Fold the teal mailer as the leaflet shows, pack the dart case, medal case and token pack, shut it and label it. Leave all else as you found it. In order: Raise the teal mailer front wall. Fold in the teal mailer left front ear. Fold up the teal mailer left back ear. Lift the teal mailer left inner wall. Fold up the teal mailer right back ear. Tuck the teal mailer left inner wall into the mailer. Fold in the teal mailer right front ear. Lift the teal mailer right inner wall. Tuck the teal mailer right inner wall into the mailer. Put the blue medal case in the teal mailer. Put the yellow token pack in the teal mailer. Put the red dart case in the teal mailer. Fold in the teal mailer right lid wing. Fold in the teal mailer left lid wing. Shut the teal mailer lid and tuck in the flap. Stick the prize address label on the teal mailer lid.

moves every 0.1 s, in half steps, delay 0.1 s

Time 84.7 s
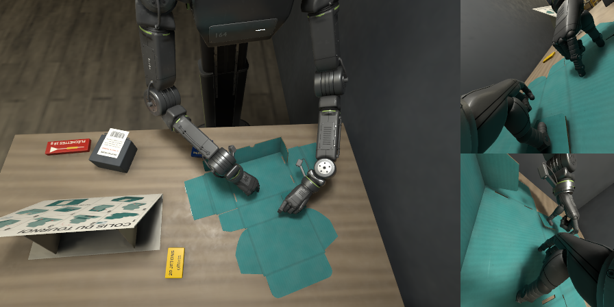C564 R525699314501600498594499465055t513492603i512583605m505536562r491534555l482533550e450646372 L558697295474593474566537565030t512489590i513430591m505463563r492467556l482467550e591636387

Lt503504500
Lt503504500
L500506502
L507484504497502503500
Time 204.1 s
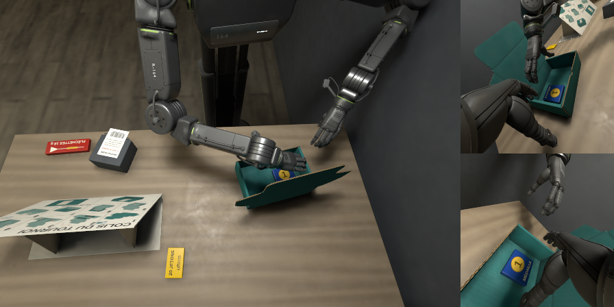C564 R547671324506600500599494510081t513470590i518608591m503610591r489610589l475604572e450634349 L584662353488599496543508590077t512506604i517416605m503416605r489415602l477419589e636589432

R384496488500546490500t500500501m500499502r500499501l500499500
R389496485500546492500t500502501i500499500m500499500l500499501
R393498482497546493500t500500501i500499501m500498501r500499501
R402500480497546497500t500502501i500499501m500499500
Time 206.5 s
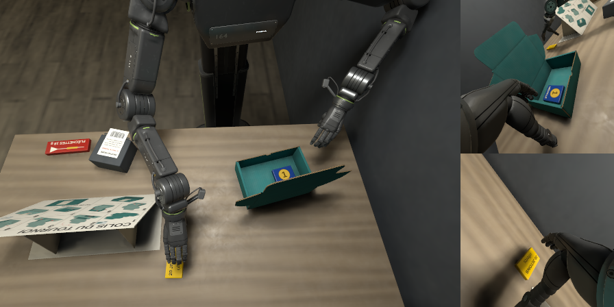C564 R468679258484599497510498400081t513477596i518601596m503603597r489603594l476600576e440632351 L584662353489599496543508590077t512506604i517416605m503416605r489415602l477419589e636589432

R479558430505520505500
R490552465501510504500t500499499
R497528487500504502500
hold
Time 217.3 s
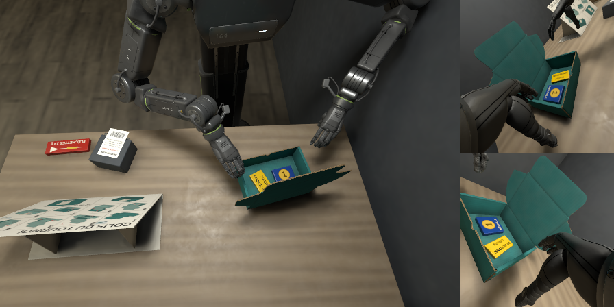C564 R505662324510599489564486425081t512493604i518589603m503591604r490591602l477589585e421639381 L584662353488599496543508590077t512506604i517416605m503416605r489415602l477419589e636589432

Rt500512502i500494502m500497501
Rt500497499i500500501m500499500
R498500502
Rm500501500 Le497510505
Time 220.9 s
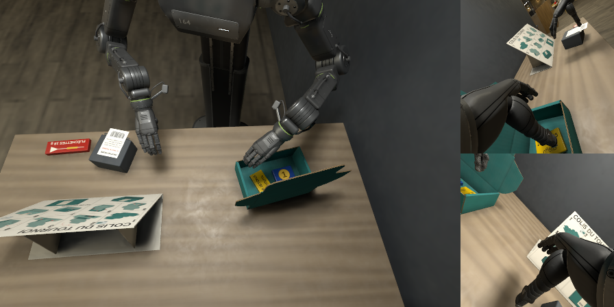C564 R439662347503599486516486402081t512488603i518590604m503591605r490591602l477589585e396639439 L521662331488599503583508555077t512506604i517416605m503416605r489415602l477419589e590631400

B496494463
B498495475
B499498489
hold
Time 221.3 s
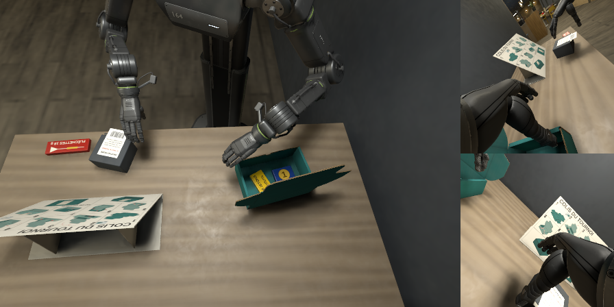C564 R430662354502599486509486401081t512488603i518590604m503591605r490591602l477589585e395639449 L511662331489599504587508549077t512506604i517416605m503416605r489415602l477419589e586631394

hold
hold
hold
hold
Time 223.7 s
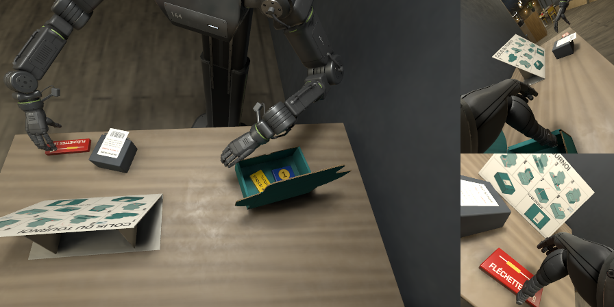C564 R348683352501600498512498401081t513491603i518587605m503588605r490588603l477586587e375620439 L511662331489599504587508549077t512506604i517416605m503416605r489415602l477419589e586631394

hold
hold
hold
hold
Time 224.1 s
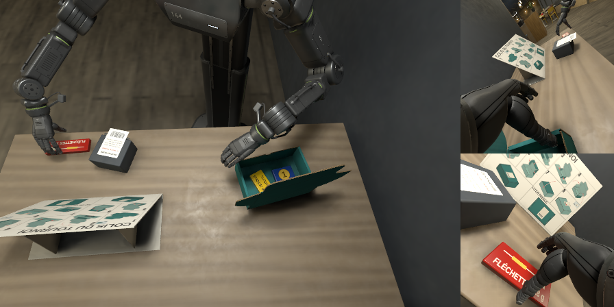C564 R349686352500600498512498401081t513491603i518587605m503588605r490588603l477586587e375621438 L511662331489599504587508549077t512506604i517416605m503416605r489415602l477419589e586631394

hold
R502526502t500502501i500497501m500499500r500497500l500498501
R502554502t500507503i500494502m500497501r500495500l500496502
R502570500t500502501i500496501r500499500l500501499
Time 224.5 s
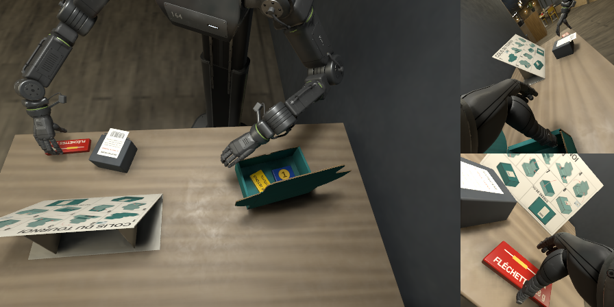C564 R349690352501600498512498401079t513493604i518585605m503587605r490585603l477584588e377623437 L511662331489599504587508549077t512506604i517416605m503416605r489415602l477419589e586631394

R502562500t500503500i500497500m500495500r500497500l500501500
R502540500t500505501i500498500m500498500l500499501
Rt500520502i500491501m500495500
Rt500500499i500501500m500499500l500501500
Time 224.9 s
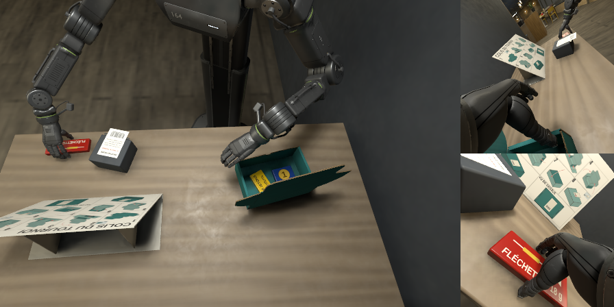C564 R349699352501600498512498401068t513500606i518579606m503582606r490582603l477583588e380626432 L511662331489599504587508549077t512506604i517416605m503416605r489415602l477419589e586631394

Rt500506501i500498500m500497500r500495500l500498501
Rt501514500i500494500m500495500l500495502
Rt502529497i500484500m500491499r500495500l500494503
Rt502530496i500485500
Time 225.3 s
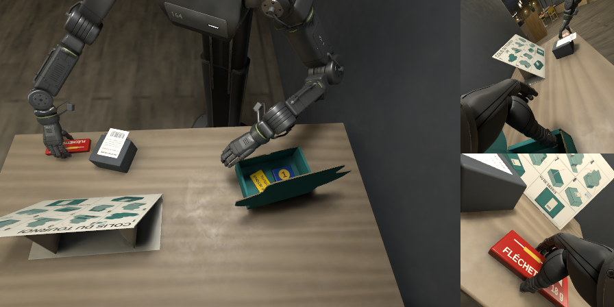C564 R349698352500600498512498401053t513509606i518573607m503576605r490578602l477579590e380626432 L512662331488599504587508549077t512506604i517416605m503416605r489415602l477419589e586631394

Rt502526495i500487499m500493500r499497500l500497501
Rt502524494i499483498m500493499r499496500l500496501
Ri499482498m500492499r500496500
Rt502526494i499481498m500491499l500496500
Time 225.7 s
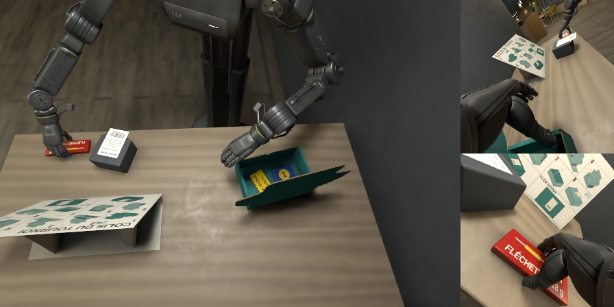C564 R349699352500600499513499401050t513511605i517573606m503574605r489574602l477574592e380626432 L512662331488599504587508549077t512506604i517416605m503416605r489415602l477419589e586631394

Rt502529492i500480497m500489499r501497500l500495500
Rt502531491i500479496m500488499l500494500
hold
Rm501490499r500497500l500498500
R502494502
R502470502
R502440502i499481498l500497501
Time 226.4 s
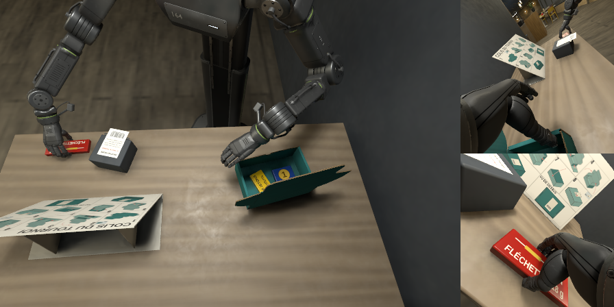C564 R349698352500600498512498401049t513510605i518571605m504572605r490573602l477570591e379626433 L511662331489599504587508549077t512506604i517416605m503416605r489415602l477419589e586631394

R508406502
R514384501
R527380500
R540386497
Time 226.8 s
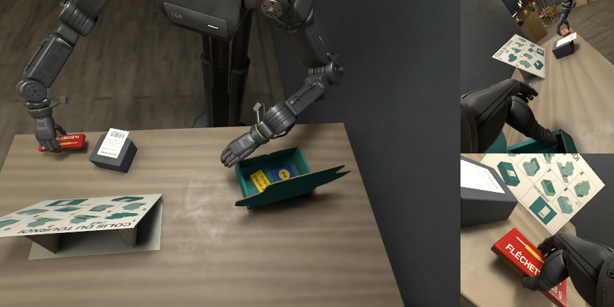C564 R350683352500600498512498401049t513510605i517572605m504572605r490573603l477568592e373619441 L511662331489599504587508549077t512506604i517416605m503416605r489415602l477419589e586631394

R563410494498500500500
R584434491
R607462488496500499500
R624480487494500499500
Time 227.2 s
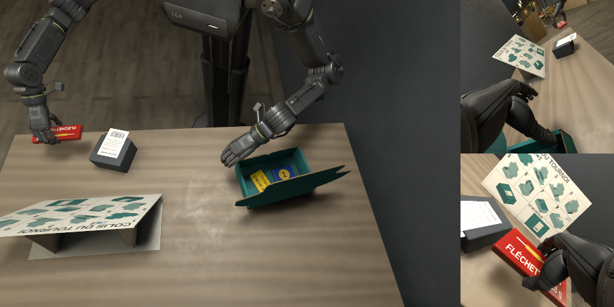C564 R363668350500600497512497401049t513510605i517572605m504572605r490573603l477568592e371615447 L511662331489599504587508549077t512506604i517416605m503416605r489415602l477419589e586631394

R633490485
R635494486495500497500
R633494485495500497500t501532492i500480497l500501500
R635494486494500499500
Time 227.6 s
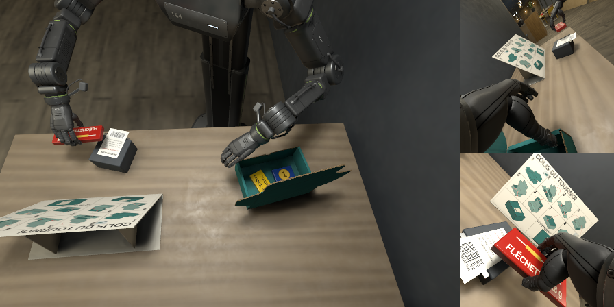C564 R383667347500600494512494401049t513510605i517572605m504572605r490573603l477568592e375620447 L511662331489599504587508549077t512506604i517416605m503416605r489415602l477419589e586631394

R635494486494500499500
R635494486494500499500
R633496485494500499500
R633494485494500499500
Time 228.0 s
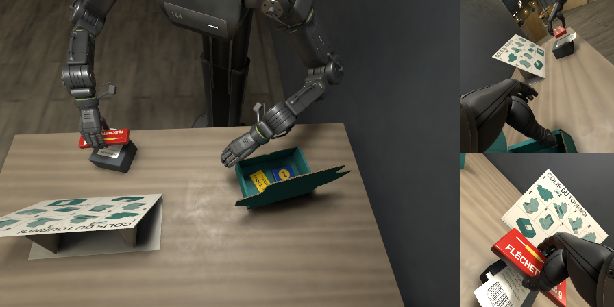C564 R409666344501600491511491401049t513510605i518572605m504572605r490573603l477569592e383630442 L512662331489599504587508549077t512506604i517416605m503416605r489415602l477419589e586631394

R633494485494500499500
R626494486
R588494491496500499500
R546496496
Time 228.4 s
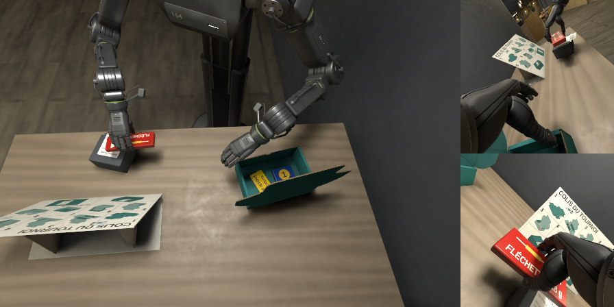C564 R429665342501599488511488401049t513510605i518572605m504572605r490573603l477569592e395639436 L512662331489599504587508549077t512506604i517416605m503416605r489415602l477419589e586631394

hold
hold
hold
hold
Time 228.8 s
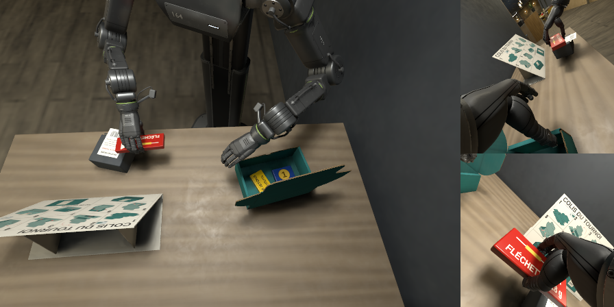C564 R432665341501599488511488401049t513510605i518572605m504572605r490573603l477569592e396640436 L512662331489599504587508549077t512506604i517416605m503416605r489415602l477419589e586631394

hold
Rm500490498l501501500 B500501503
B500502513
R500498502500502500500 B500505527
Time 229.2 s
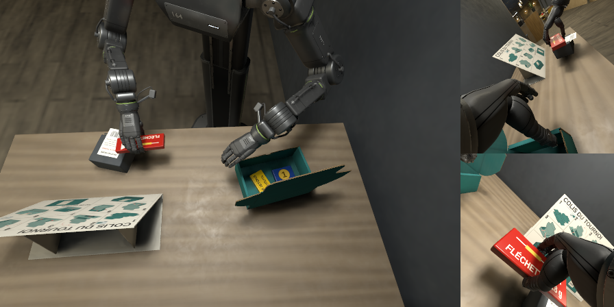C564 R435665340502599488514487402049t513510605i518572605m503572605r490573603l478569592e397640434 L514662332489599503586508551077t512506604i517416605m503416605r489415602l477419589e587631396

R502498502 B500508542
B500510554
B500511564
B499513570
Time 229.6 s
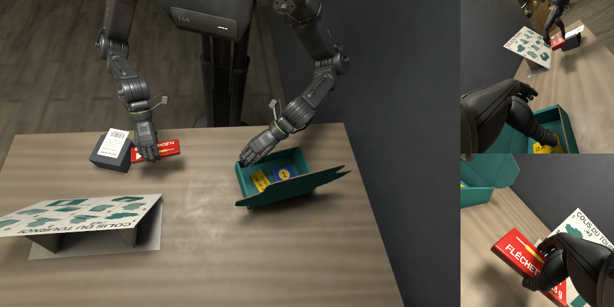C564 R452665331503599488526488404049t513510605i518572605m503572605r490573603l478569592e402640419 L533662334488599502578508562077t512506604i517416605m503416605r489415602l477419589e596631409

B499514574
Rl500501500 B499514575
B500513573
B500512568
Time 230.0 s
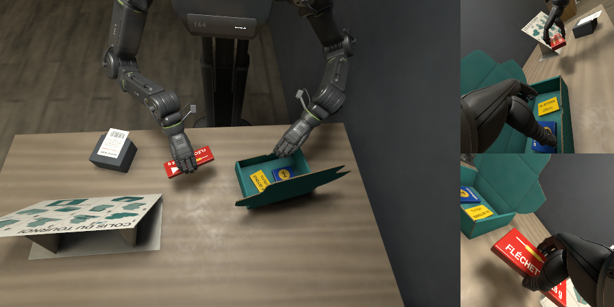C564 R485665323506599489549488414049t513510605i518572605m503572605r490573603l478570592e414640398 L563662346488599499560508579077t512506604i517416605m503416605r489415602l477419589e605631431

B500511560
B500509549
B500507536
Rr501498499l499501500 B500504521
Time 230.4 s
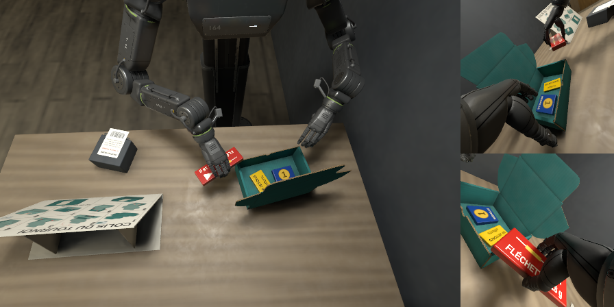C564 R503665322507599490559488420049t513510605i518572605m503572605r490573603l478570592e424640386 L577662354488599497550508586077t512506604i517416605m503416605r489415602l477419589e608631446

hold
hold
R543502502500502500500 L510468492498492510500t500499500i500501500m500502500l499499500 B500500500
R592506503500504500500r500496500 L528436486496482519500t500496501i500502500r500505500l499501501
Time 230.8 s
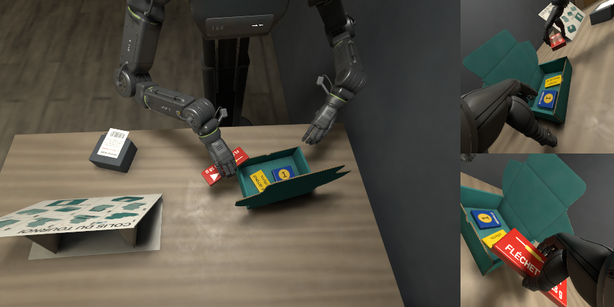C564 R505665322507599490560488421049t513510605i518572605m503572605r491573602l477571592e426641384 L578661355487599497548509587077t513505604i517416605m503416605r489415602l477419589e609631448

R631508503500506500500 L541414481492476527500t500485502i500508501m500504500
R639508503500506500500 L544410479491474529500t500496500i500504500m500505500r500503500l500503501
R639508503500506500500e623508467 L539412474491474531500i500504500m500505500r500504500l500502501
R635510502502506500500e616494459 L529414470493474531500t500503498i500503499m500505500r500504500l500503501
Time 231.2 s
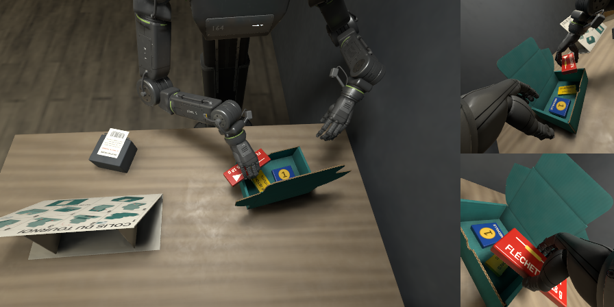C564 R529668323507599491557489419049t513510605i518572605m503572605r490573602l477571592e448645380 L585646351472595489532520593064t513498605i517422606m503421605r489420602l477423591e610629447

R629514501500508500500e613488464 L520420459493474531500t500499499i500504500m500505500r500504500
R619522501502508500500 L511428451493474529500t500497500i500504500m500505500r500504500l500504501
R588546502503508503500 L503436441491474529500t500495500i500504500m500505500r500504500
R555572500507508504500e560490497 L495442433491474529500t500495500i500505500m500505500r500504500l500505500
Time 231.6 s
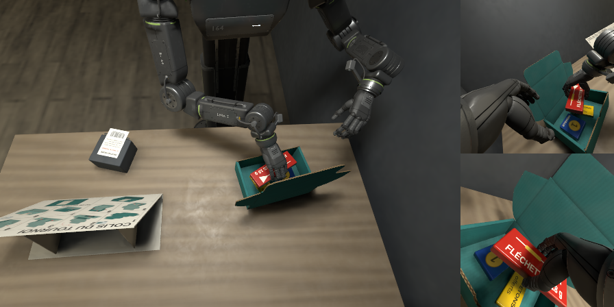C564 R550672322505600492554491416049t513510605i518572605m503572605r490573602l477571592e467643376 L588633342458588480513528595057t513497605i517427605m503427605r489426602l477426592e611631441

R525594498509510504500e534488487 L484448425491474529500t500496500i500505500m500504500r500504500
R511602498511510505500e519482471 L478452419491474529500t500495500i500505500m500505500r500505500l500504500
R500592498507508504500e510480467 L474456416491474529500t500495500i500504500m500504500r500505500l500503500
R497570497e505482470 L475456414491474531500i500505500m500505500r500505500l500505500
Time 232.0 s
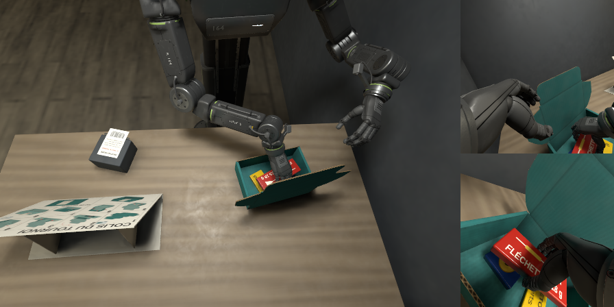C564 R554689322501600498549498413049t513510605i518572605m503572605r490573602l477571592e471641373 L585624328447579469493533594046t513491604i517433605m503433605r490431602l477431592e608635428

R496540499e500490482 L474456416491474531500t500495500m500504500r500505500
L475458420491476529500t500496500l500502500
L480470446494482519500i500502500m500501500
L488484473t501491499i500506499m500503500
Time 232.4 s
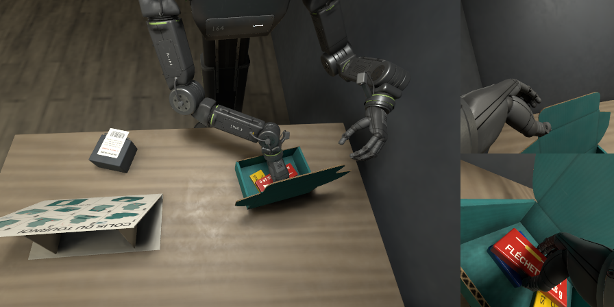C564 R554694322501600498549498413049t513510605i518572605m503572605r490573602l477571592e471640370 L581617313439567457474534590037t513486604i517437605m503437605r490436602l477435592e602638415

Lt500499500i500501500m500501500
Li500499500m500499500
Lm500499500
Lt500501500
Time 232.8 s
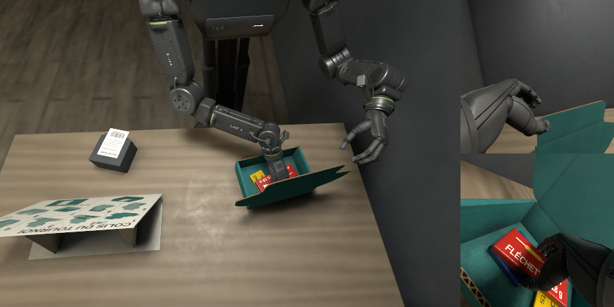C564 R554694322501600498549498413049t513510605i518572605m503572605r490573602l477571592e471640370 L581617312439567456473534590035t513485604i517437605m503437605r490436602l477435592e601639414

hold
L497498503
L498496508
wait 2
L497498503
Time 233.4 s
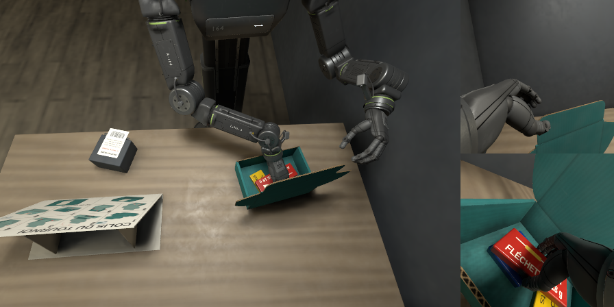C564 R554694322501600498549498413049t513510605i518572605m503572605r490573602l477571592e471640370 L581616313440567456473534590035t513484604i517437605m503437605r490436602l477435592e602639415

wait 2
Rt501523496i499486499m500492499r500498500
Rt500507500i500496500m500498500r500499500
Rt500499500i500501500m500501500r500501500l500501500
Rt500499500i500502500m500502500r500502500
Rt500499500i500502500m500502500r500503500l500502500
Rt500498500i500502500m500502500r500503500
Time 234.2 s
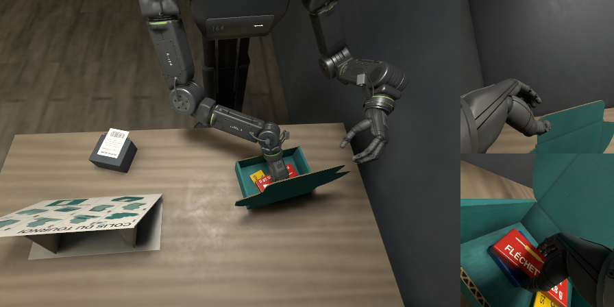C564 R554694322501600498549498413053t513508605i518574605m503574605r490574602l477572592e471640370 L581616313440567456473534590035t513484604i517437605m503437605r490436602l477435592e602639415

Rt500493499i500506500m500506500r500506500l500504499
R498500502t500491499l500505498
Rt500492499i500503500m500503500r499502500l500504499
Rt500498500i500499500m500499500r499498500
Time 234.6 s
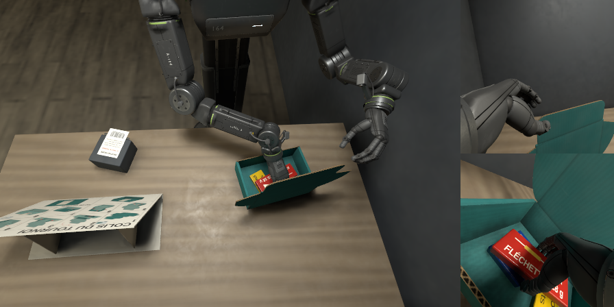C564 R554694322501600498549498413067t513500604i518579605m503579605r490580602l477577591e471640371 L581616313440567456473534590035t513484604i517437605m503437605r490436602l477435592e602639415

R498490502t500502500i500497500m500497500
R498458502500498500500
R496422501498496498500r500499500
R487402501497494495500t500501500
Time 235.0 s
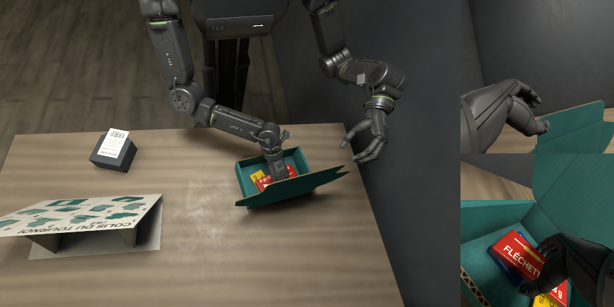C564 R553688322501600498549498413062t513502604i518577605m503577605r489577602l477578591e470639370 L581616313439567456473534590035t513484604i517437605m503437605r490436602l477435592e602639415

R473400500496492491500t500503500i500497500m500497500r500497500l500498501
R443414497496488481500t500506500i500498500m500499500
R413428493497484469500t500513500i500495500m500497500r500495500l500496501e372498493
R390440489497482460500t499503500m500496500e343492503
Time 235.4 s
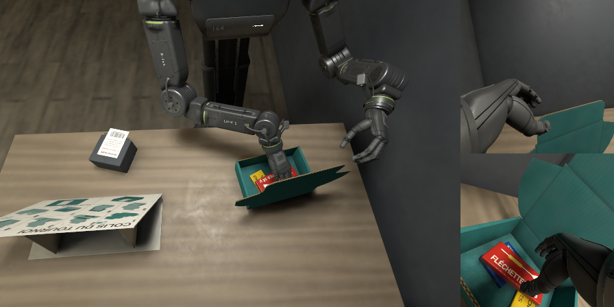C564 R546673321512599496554490416054t513508604i518574605m503575605r489574602l477576591e457640368 L581616313439567456473534590035t513484604i517437605m503437605r490436602l477435592e602639415

R384446488497484458500t500508500i500495500r500496500l500496500e340480510
R391454483502490457500t500498500i500498500
R401464475507496459500t500502500r500498500l500498500
R413472466516504458500t500498500i500499500m500498500
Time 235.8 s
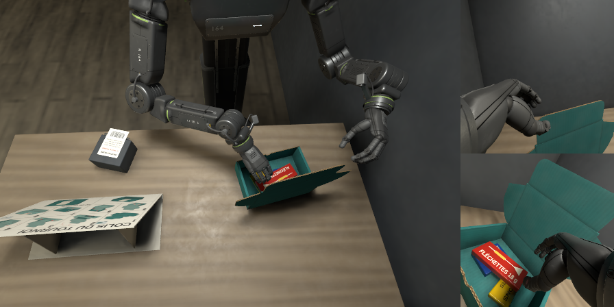C564 R530665319533594497556478421046t513511604i518570605m503571605r489571602l477572592e431636370 L580616313439567456473534590035t513484604i517437605m503437605r490436602l477435592e602638415

R419480461522508460500i500498500m500497500r500498500l500499500
R423484458523512462500t500504500m500499500l500499500
R424484456523512462500t500509500i500496500m500499500r500498500l500498500
R426484456523512462500t500502500i500499500
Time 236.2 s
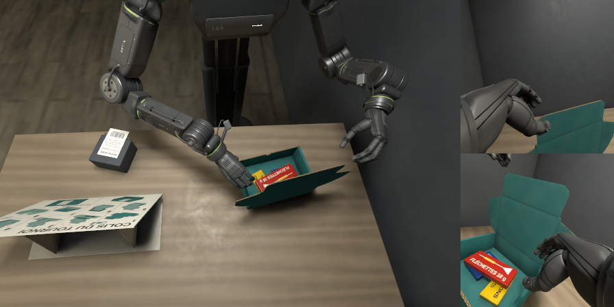C564 R517661312554584506547475415044t513512604i518568605m503569605r489569602l477571592e418629371 L580616313440567456473534590035t513484604i517437605m503437605r490436602l477435592e602638415

R426484456525512461500t500505500i500496500m500497500r500498500l500498500
R428486457525512461500t500496500i500499500
R431488451525512463500t500498500i500499500r500498500l500498500
R449490443525512465500m500498500
